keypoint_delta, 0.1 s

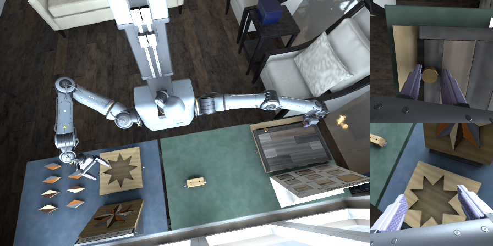R -526 1113 203, 51 82 -27, -69 20 -69, 94. L 801 1275 556, 7 100 -1, 1 -1 -100, 37. Base. Camera 1331, -3 91 41, 100 4 0

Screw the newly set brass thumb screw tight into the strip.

R500500500 L501500500524498507473501494 B500500500
